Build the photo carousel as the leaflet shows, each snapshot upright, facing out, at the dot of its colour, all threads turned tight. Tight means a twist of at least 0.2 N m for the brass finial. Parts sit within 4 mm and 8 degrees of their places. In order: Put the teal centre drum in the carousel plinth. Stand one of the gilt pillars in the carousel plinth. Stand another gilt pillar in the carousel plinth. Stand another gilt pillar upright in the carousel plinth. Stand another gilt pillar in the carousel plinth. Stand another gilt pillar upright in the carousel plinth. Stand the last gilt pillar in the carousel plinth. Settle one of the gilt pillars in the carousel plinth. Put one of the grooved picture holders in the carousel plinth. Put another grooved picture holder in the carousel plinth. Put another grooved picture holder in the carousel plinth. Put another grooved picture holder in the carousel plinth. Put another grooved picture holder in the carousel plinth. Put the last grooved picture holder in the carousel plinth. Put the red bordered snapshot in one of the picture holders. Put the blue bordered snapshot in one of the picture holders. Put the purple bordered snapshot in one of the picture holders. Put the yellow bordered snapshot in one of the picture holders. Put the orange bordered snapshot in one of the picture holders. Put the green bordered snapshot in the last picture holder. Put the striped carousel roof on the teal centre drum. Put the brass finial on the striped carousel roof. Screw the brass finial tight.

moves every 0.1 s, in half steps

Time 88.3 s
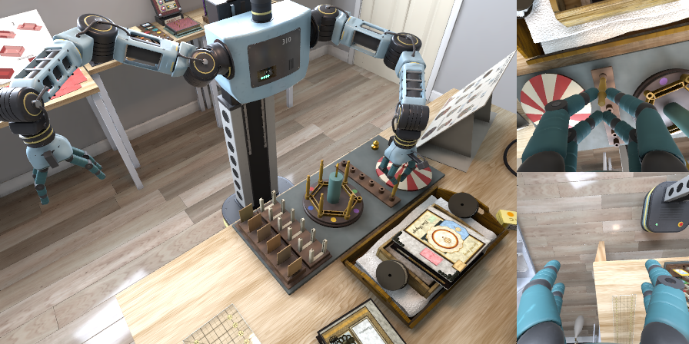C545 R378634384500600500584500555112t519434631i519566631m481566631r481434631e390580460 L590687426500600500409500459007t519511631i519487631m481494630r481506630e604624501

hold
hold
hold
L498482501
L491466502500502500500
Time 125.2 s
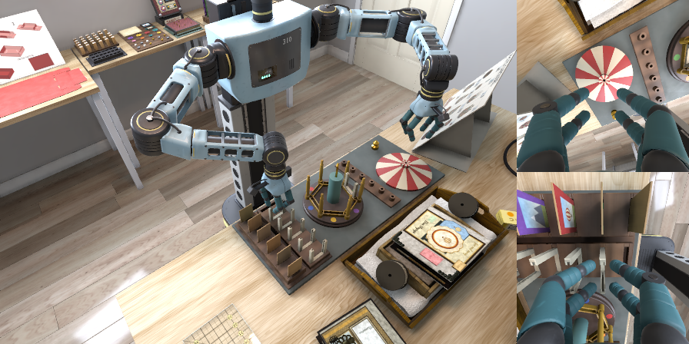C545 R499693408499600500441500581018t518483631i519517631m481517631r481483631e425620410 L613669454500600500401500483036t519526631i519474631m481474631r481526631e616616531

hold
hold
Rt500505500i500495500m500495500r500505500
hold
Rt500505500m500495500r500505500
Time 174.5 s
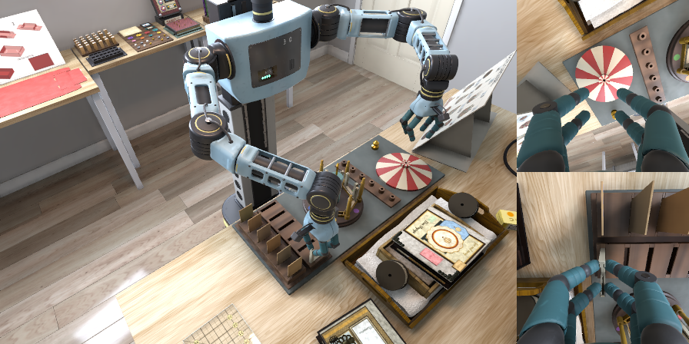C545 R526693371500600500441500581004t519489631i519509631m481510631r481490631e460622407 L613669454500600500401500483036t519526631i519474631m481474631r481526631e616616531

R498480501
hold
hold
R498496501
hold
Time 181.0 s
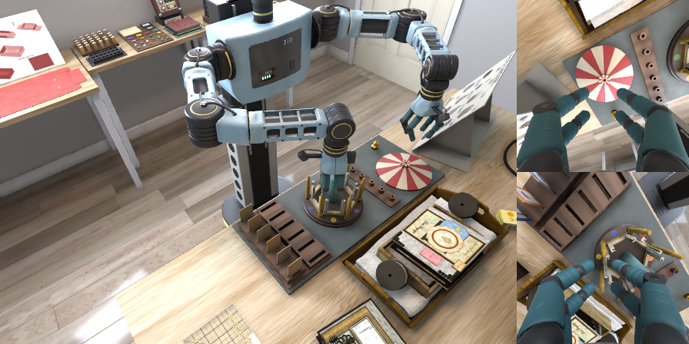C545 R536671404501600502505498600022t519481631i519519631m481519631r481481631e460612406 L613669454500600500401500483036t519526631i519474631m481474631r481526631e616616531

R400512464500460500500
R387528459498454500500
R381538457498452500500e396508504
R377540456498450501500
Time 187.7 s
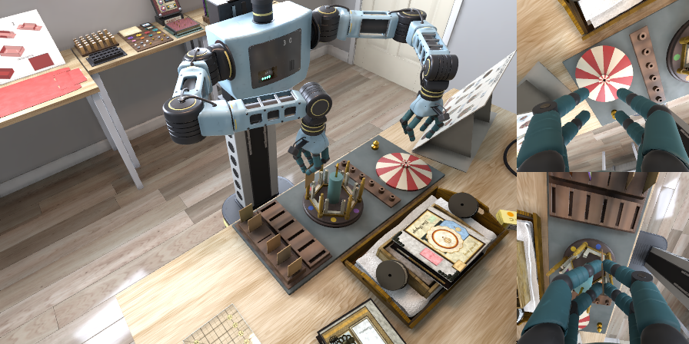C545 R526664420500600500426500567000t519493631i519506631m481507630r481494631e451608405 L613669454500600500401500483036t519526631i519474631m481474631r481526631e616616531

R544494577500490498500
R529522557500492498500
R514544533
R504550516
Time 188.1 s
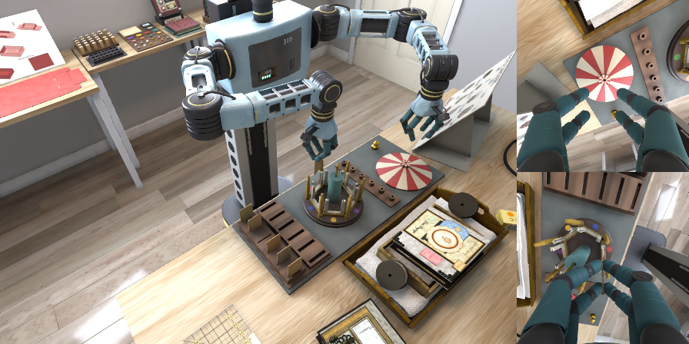C545 R533666432500600500422500563000t519493631i519506631m481507630r481494631e461608406 L613669454500600500401500483036t519526631i519474631m481474631r481526631e616616531

R499536504
hold
hold
hold
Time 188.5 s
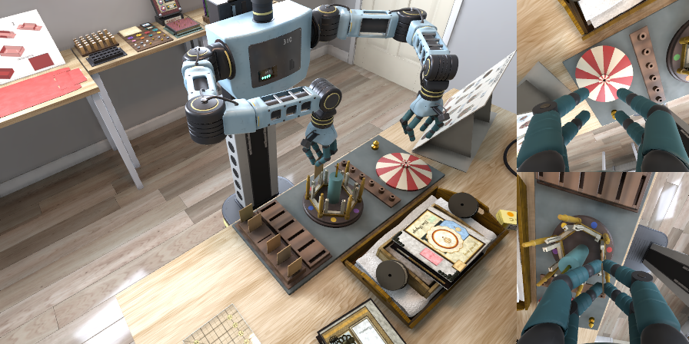C545 R533671432500600500422500563000t519493631i519506631m481507630r481494631e461610406 L613669454500600500401500483036t519526631i519474631m481474631r481526631e616616531

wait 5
R496500499
hold
hold
hold
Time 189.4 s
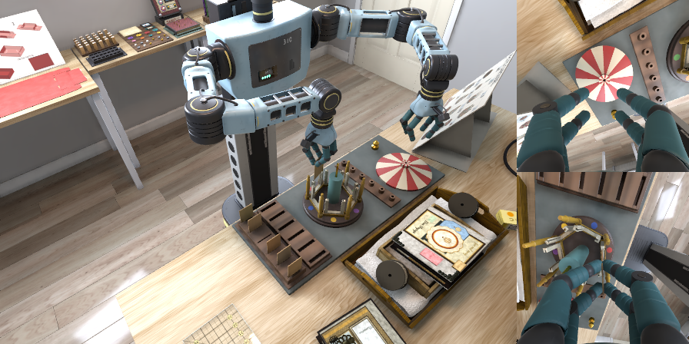C545 R533671432500600500422500563000t519493631i519506631m481507630r481494631e461610406 L613669454500600500401500483036t519526631i519474631m481474631r481526631e616616531

R498498501
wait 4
R498500501
R498502501
R498506501
R496508501
R496510501
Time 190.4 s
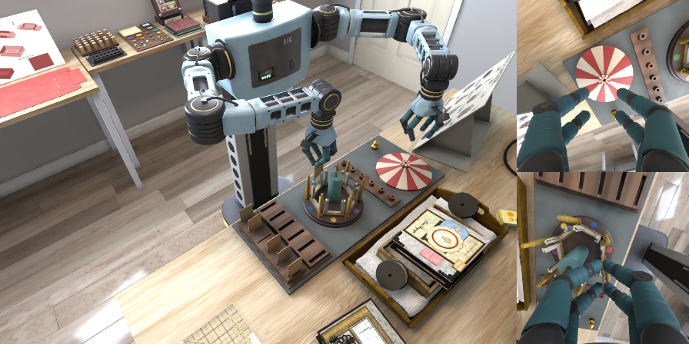C545 R533671432500600500422500563000t519493631i519506631m481507630r481494631e461611406 L613669454500600500401500483036t519526631i519474631m481474631r481526631e616616531

R498510501
hold
hold
R498500501
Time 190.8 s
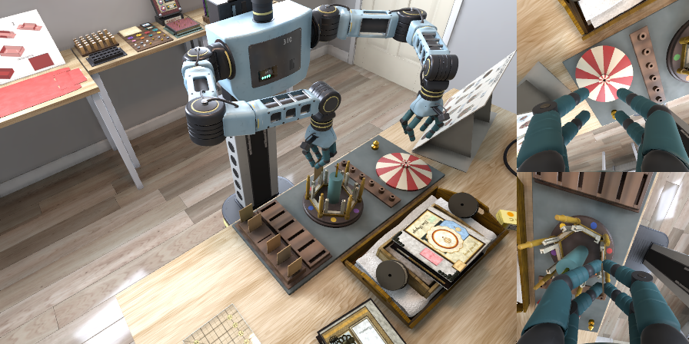C545 R533673432500600500422500563000t519493631i519506631m481507630r481494631e461611406 L613669454500600500401500483036t519526631i519474631m481474631r481526631e616616531

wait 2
R498518501
R498538501
R498558501
R498562500
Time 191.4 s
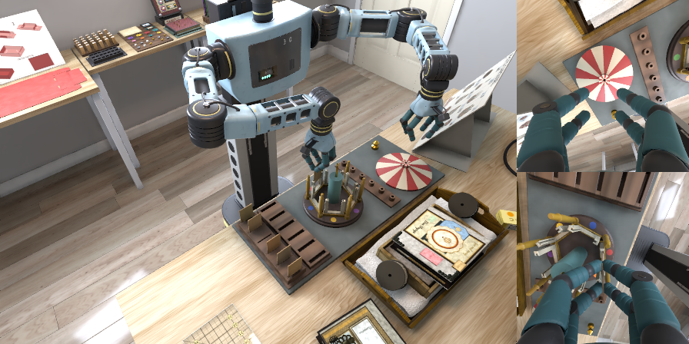C545 R533678432500600500422500563000t519493631i519506631m481507630r481494631e461614406 L613669454500600500401500483036t519526631i519474631m481474631r481526631e616616531

R498554500
R496540501t500512494i500480490m500482490r500519490
R498522501
hold
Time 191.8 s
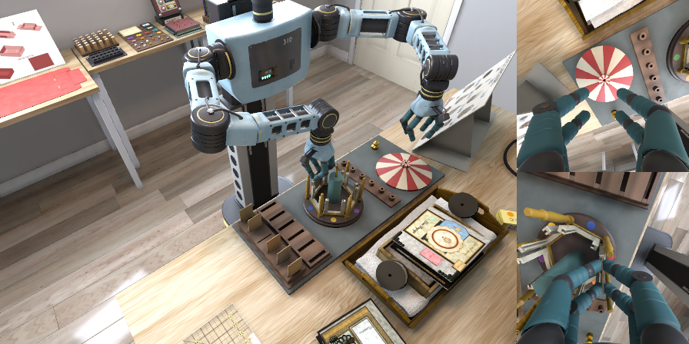C545 R533686432500600500422500563000t519493631i519505632m481507630r481494631e462617406 L613669454500600500401500483036t519526631i519474631m481474631r481526631e616616531

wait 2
Rt500509496i500485493m500486493r500514493
Rt500503499i500495498m500495498r500505498
Rt500499500i500501500m500501500r500499500
Rt500497500i500503500m500503500r500497500
Rt500495500i500505500m500505500r500495500
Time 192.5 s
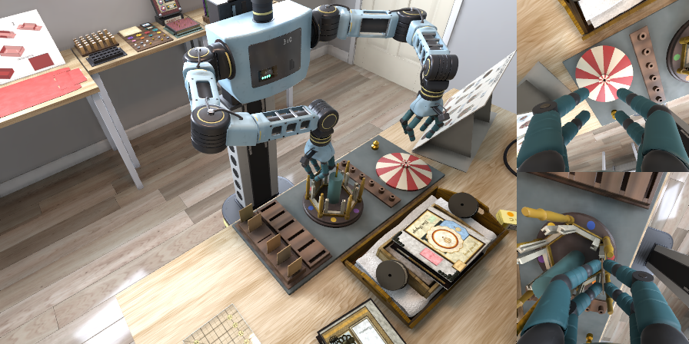C545 R533686432500600500422500563001t519490631i519508632m481509631r481492631e462617406 L613669454500600500401500483036t519526631i519474631m481474631r481526631e616616531

Rt500488500i500515499m500512500r500487500
Rt500491500i500512499m500510500r500489500
Ri500508499m500507500
Rr500497499
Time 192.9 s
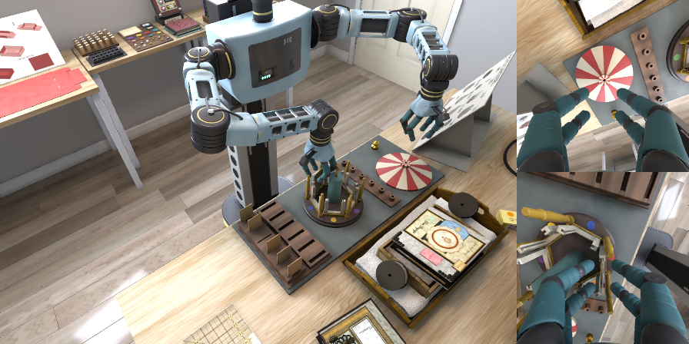C545 R533686432500600500422500563022t519481631i519519631m481519631r481481631e462617406 L613669454500600500401500483036t519526631i519474631m481474631r481526631e616616531

hold
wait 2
R498476501
R498452501
R497422497
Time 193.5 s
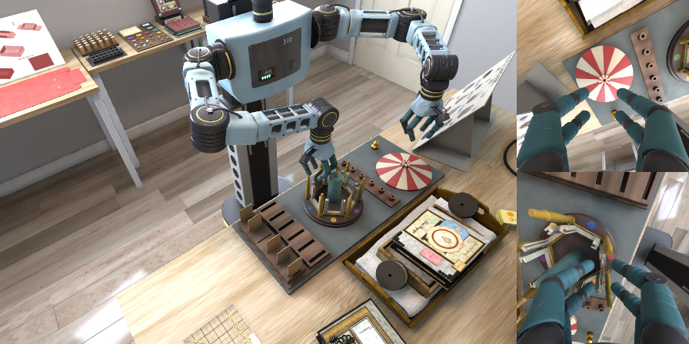C545 R533683432500600500422500563022t519481631i519519631m481519631r481481631e461616406 L613669454500600500401500483036t519526631i519474631m481474631r481526631e616616531

R496406493500502500500
R488412472500504500500
R482434450500506500500
R473470421502508500500
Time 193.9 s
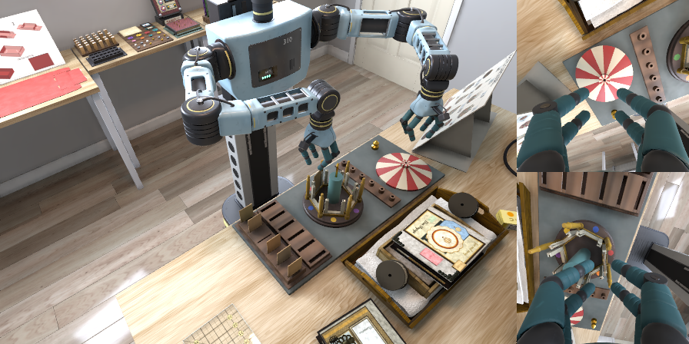C545 R532669428501600500424501564022t519481631i519519631m481519631r481481631e458610406 L613669454500600500401500483036t519526631i519474631m481474631r481526631e616616531

R465500400500510502500
R459522384500512502500
R457532378500512500500
R456536373500514500500
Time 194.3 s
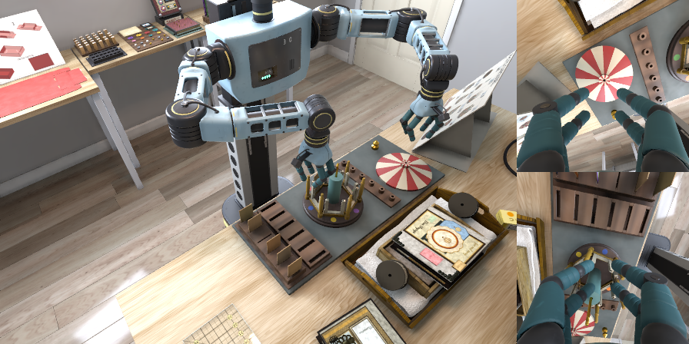C545 R526670410500600501428499569022t519481631i519519631m481519631r481481631e449611405 L613669454500600500401500483036t519526631i519474631m481474631r481526631e616616531

R456536371498514500500
R454536371498514501500
R454536371498512500500
R454538371498514500500
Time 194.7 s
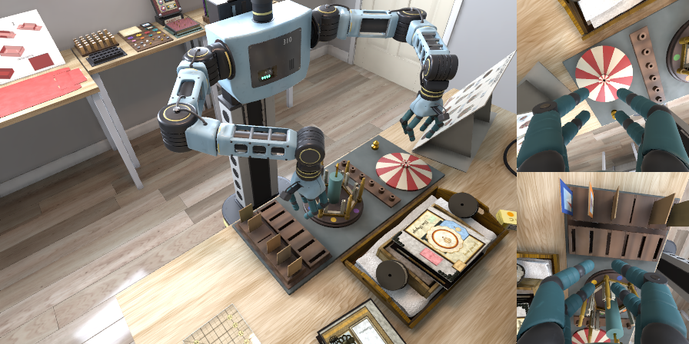C545 R519677387500600501433499575022t519481631i519519631m481519631r481481631e444614405 L613669454500600500401500483036t519526631i519474631m481474631r481526631e616616531

R456536371496514499500
R459536378496512501500
R462532389496512501500
R472532416
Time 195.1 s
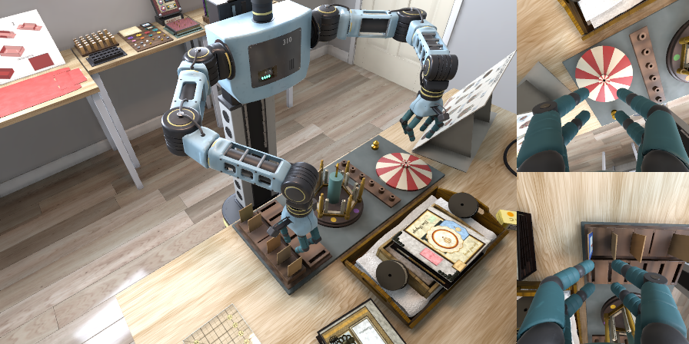C545 R512683366500600501439499579022t519481631i519519631m481519631r481481631e447617405 L613669454500600500401500483036t519526631i519474631m481474631r481526631e616616531

R481530446498506500500
R490522473
R496512491
hold
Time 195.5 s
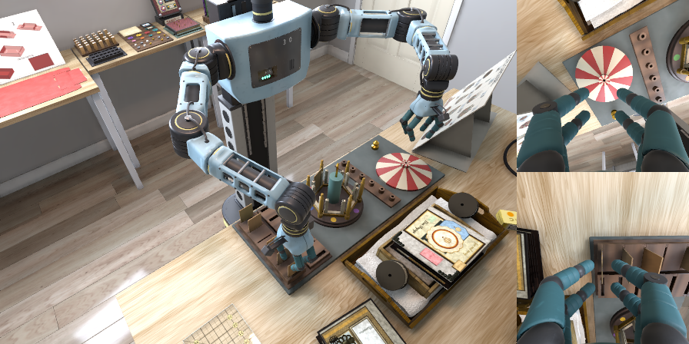C545 R509687359500600501441499581022t519481631i519519631m481519631r481481631e450619405 L613669454500600500401500483036t519526631i519474631m481474631r481526631e616616531

hold
hold
hold
hold
hold
hold
R499498504
hold
hold
R500498502
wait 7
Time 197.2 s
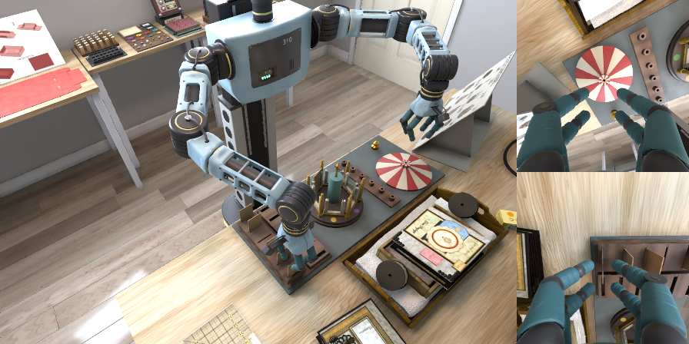C545 R510687359500600500441500581022t519481631i519519631m481519631r481481631e450619405 L613669454500600500401500483036t519526631i519474631m481474631r481526631e616616531

R500512502t500504500i500495500m500496500r500504500
R500524502
R500532502t500505500i500495500m500496500
R498530501t500505500i500495500m500496500r500504500
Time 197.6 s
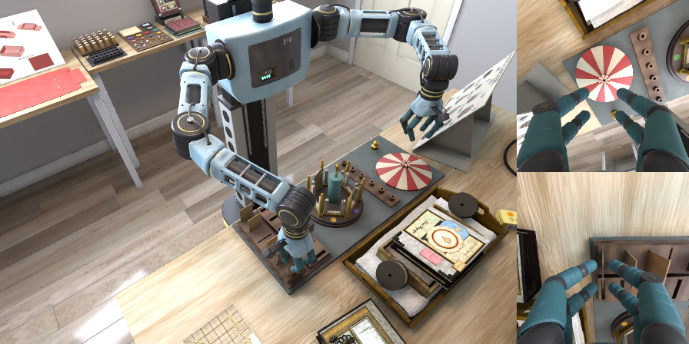C545 R510691359500600501441499581013t519485631i519515631m481516631r481484631e450621406 L613669454500600500401500483036t519526631i519474631m481474631r481526631e616616531

R497520503498500500500t500505500i500495500m500496500r500504500
R497510503t500505500i500495500m500496500
Rt500505500i500495500m500496500r500504500
R500500502t500505500i500495500m500496500r500504500
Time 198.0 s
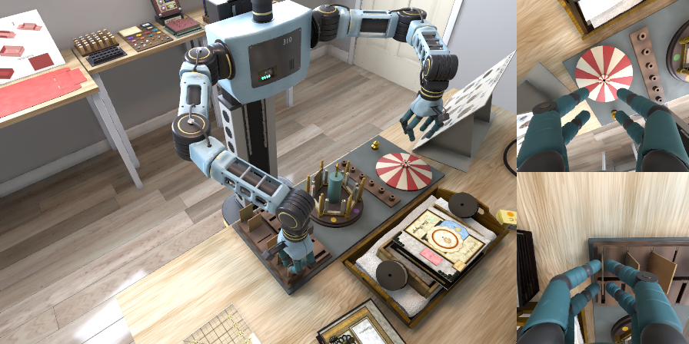C545 R509693359500600500441500581002t519491631i519509631m481511631r481488631e450622406 L613669454500600500401500483036t519526631i519474631m481474631r481526631e616616531

Rt500505500i500495500m500496500r500504500
Rt500502500i500498500m500496500r500504500
Rt500499499i500500499m500495500r500504500
Rt500499499i500500499r500504500
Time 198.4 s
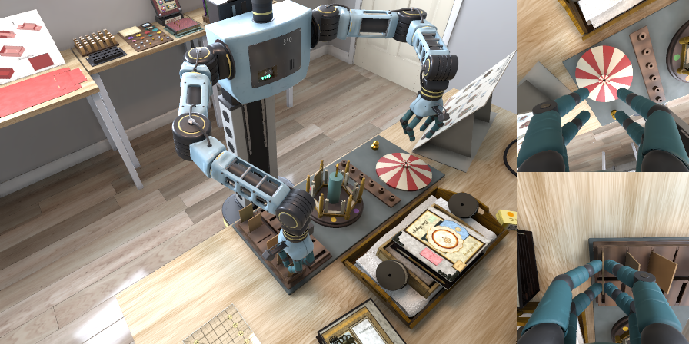C545 R510693359500600500441500581000t519492631i519509631m481508631r481492631e450622406 L613669454500600500401500483036t519526631i519474631m481474631r481526631e616616531

Rt500502499i500497499m500499499r500501500
R500498502t500508497i500490496m500493496r500507496
R500494502t500512495i500483492m500485492r500514492
R500488502t500513494i500479489m500481489r500518490
R498482501
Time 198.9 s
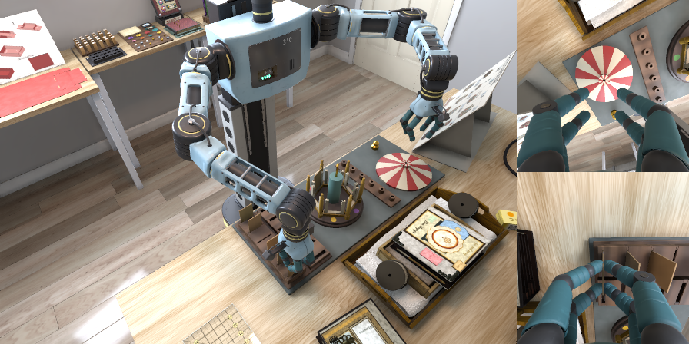C545 R510693359500600500441500581000t519494630i519507631m481506630r481493630e450622406 L613669454500600500401500483036t519526631i519474631m481474631r481526631e616616531

R498480501m500482490
Rm500483491
hold
hold
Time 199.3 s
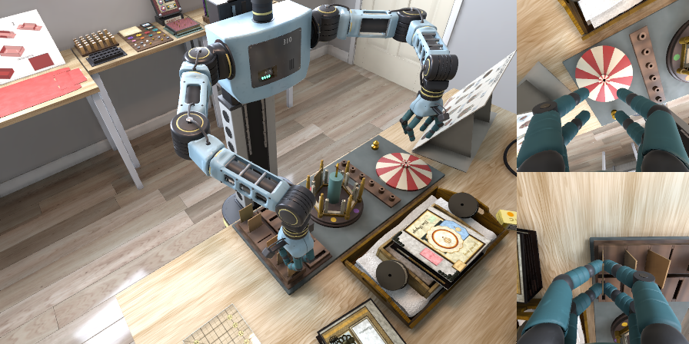C545 R510690359500600500441500581000t519494630i519507631m481506630r481493630e450621405 L613669454500600500401500483036t519526631i519474631m481474631r481526631e616616531

hold
R499476504
R499452510500496500500e497474497
R500424525500486500500
R501410546500474500500
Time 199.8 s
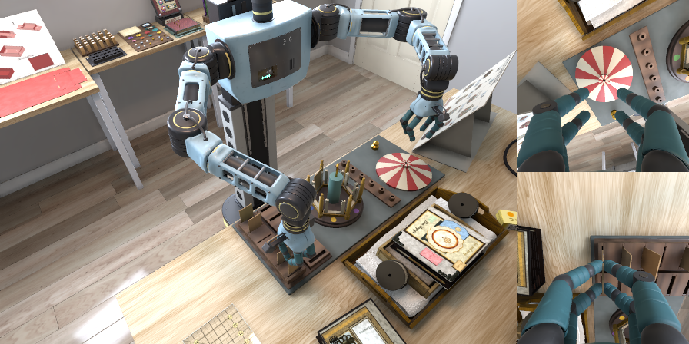C545 R510684360500600500439500580000t519494630i519507631m481506630r481493630e448617405 L613669454500600500401500483036t519526631i519474631m481474631r481526631e616615531

R506416574500456500500
R512432598502442500500
R520450617502428500500
R528460627502420500500
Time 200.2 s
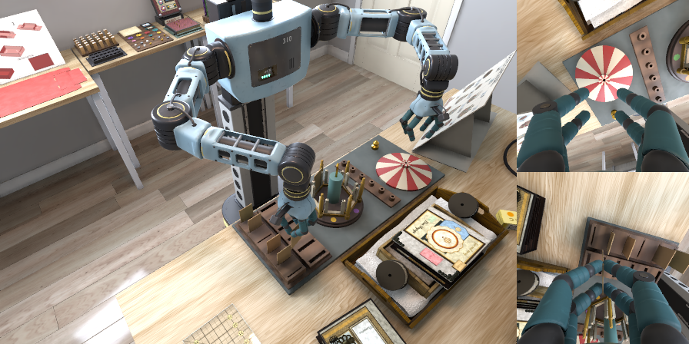C545 R512671374500600499419501558000t519494630i519507631m481506630r481494630e441612405 L613669454500600500401500483036t519526631i519474631m481474631r481526631e616615531

R535466631502416500500
R543466631502414500500
R552466629504414501500
R557468624504416501500
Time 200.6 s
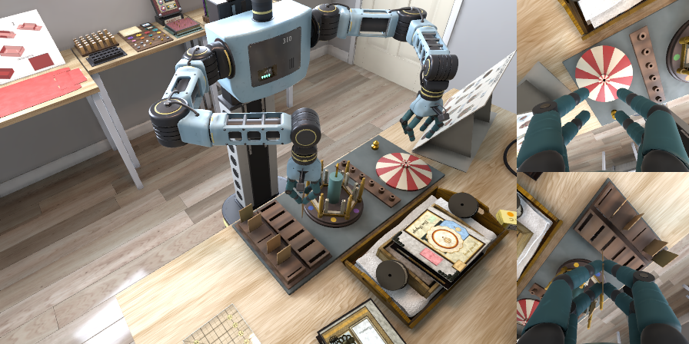C545 R519666396500600499401500512000t519494630i519507631m481506630r481494630e442610405 L613669454500600500401500483036t519526631i519474631m481474631r481526631e616615531

R560472612502422500500t500513494i500480489m500484492r500516492e560484499
R557478599502430500500
R549502576502446500500
R536526554502462500500
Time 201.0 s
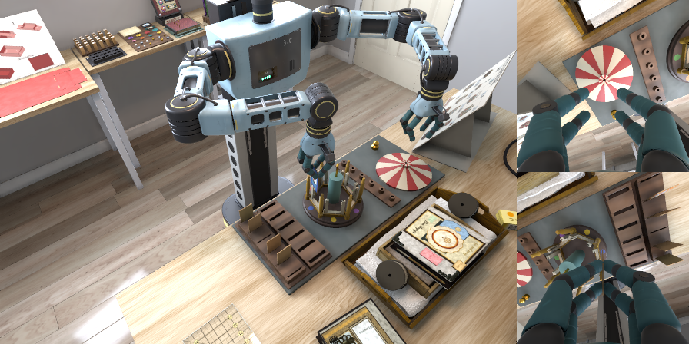C545 R528662413500600499404499471000t519494630i519507631m481506630r481494630e452608405 L613669454500600500401500483036t519526631i519474631m481474631r481526631e616616531

R519546530502478499500
R507550514
R499536506
hold
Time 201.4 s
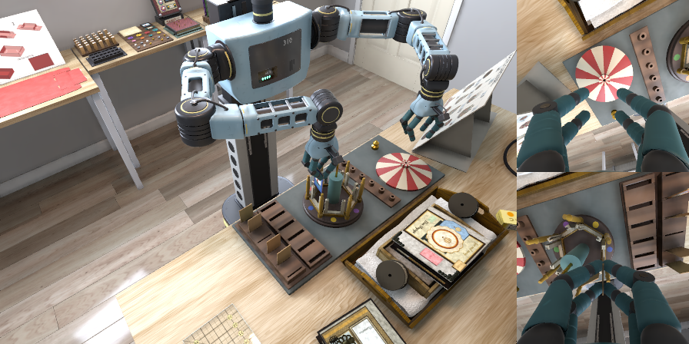C545 R531670417500600500408500461000t519494630i519507631m481506630r481494630e455611405 L613669454500600500401500483036t519526631i519474631m481474631r481526631e616616531

hold
hold
hold
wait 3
R499500498
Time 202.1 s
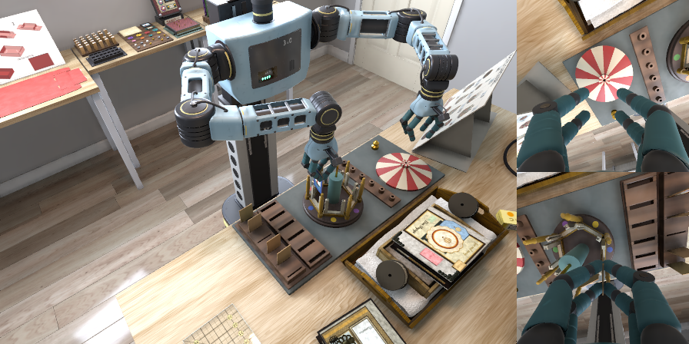C545 R531671417500600501408500462000t519494630i519507631m481506630r481494630e455611405 L613669454500600500401500483036t519526631i519474631m481474631r481526631e616616531

R497502497
R497504497
R496504499498498500500t500513493i500479488r500515492
R498504500
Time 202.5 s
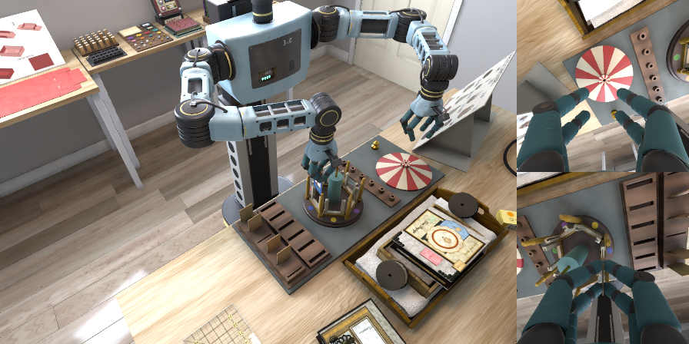C545 R531671416500600500408500461000t519494630i519507631m481506630r481494630e455612405 L613669454500600500401500483036t519526631i519474631m481474631r481526631e616616531

R498506501
R498508501500500500500
R498508501
R498506501
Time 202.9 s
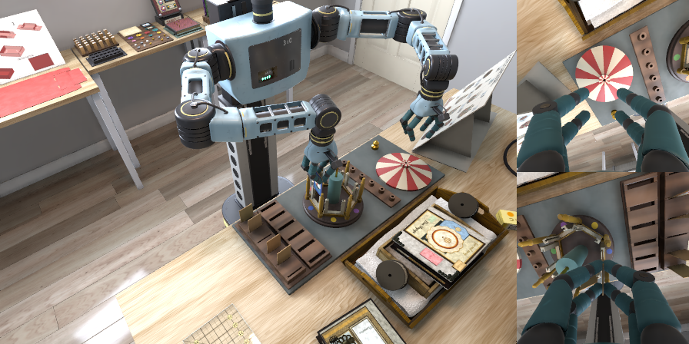C545 R531673416500600500408500461000t519494630i519507631m481506630r481494630e455612405 L613669454500600500401500483036t519526631i519474631m481474631r481526631e616616531

hold
hold
hold
R498518501
R498538501
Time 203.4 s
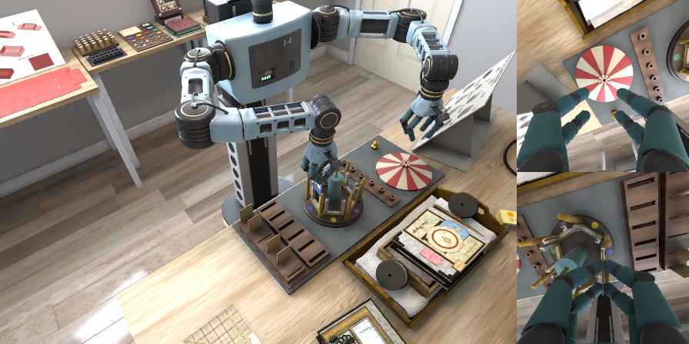C545 R531673416500600500408500461000t519494630i519507631m481506630r481494630e455613405 L613669454500600500401500483036t519526631i519474631m481474631r481526631e616616531

R498558501
R500562500
R500554502
R500540502
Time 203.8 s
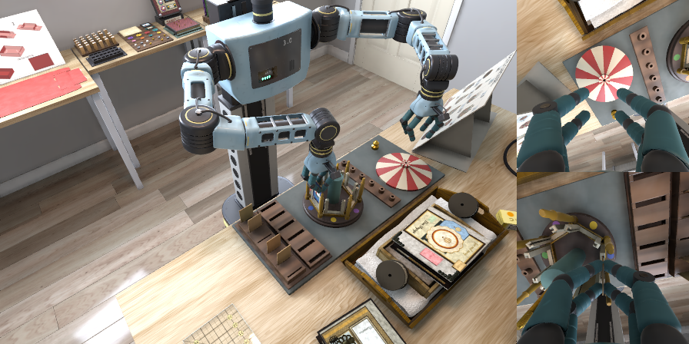C545 R531683416500600500408500461000t519494630i519507631m481506630r481494630e456617405 L613669454500600500401500483036t519526631i519474631m481474631r481526631e616616531

R498522501
hold
hold
Ri500478487m500485493r500514493
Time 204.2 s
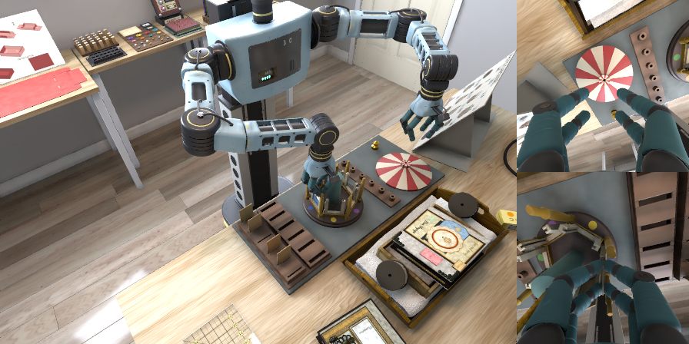C545 R531686416500600500408500461000t519494630i519507631m481506630r481494630e456618406 L613669454500600500401500483036t519526631i519474631m481474631r481526631e616616531

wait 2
Rt500507497i500488495m500492497r500507497
Rt500501500i500501500m500500499r500501500
Rt500498500i500502500m500502500r500498500
Rt500496500i500504500m500504500r500496500
Rt500489500i500510500m500510500r500489500
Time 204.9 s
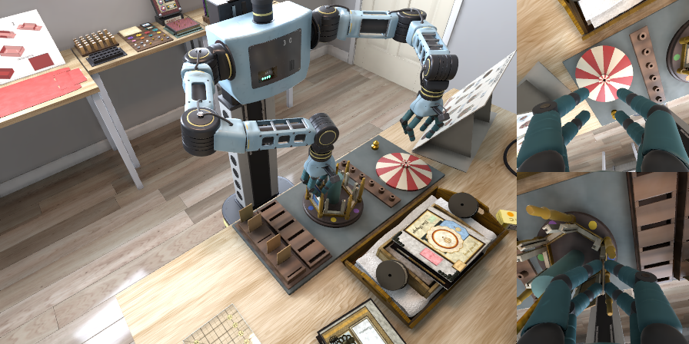C545 R531686416500600500408500461002t519491631i519510631m481510631r481491630e456618406 L613669454500600500401500483036t519526631i519474631m481474631r481526631e616616531

Rt500488500i500511499m500511500r500488500
Rt500491500i500508499m500508500r500492500
Rt500496500i500504500
hold
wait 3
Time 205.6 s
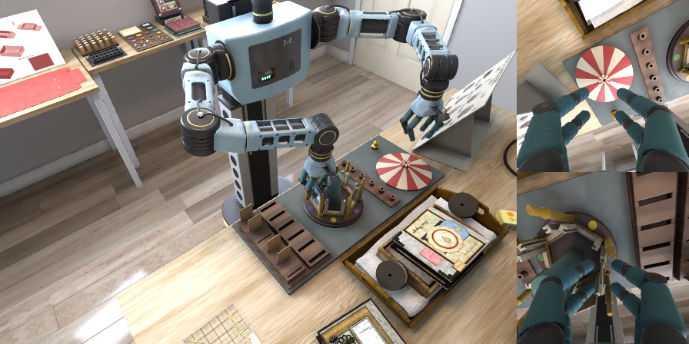C545 R531686416500600500408500461022t519481631i519520631m481519631r481481631e456618406 L613669454500600500401500483036t519526631i519474631m481474631r481526631e616616531

R498476501
R498452500
R493428496500494500500
R486420488500484500500
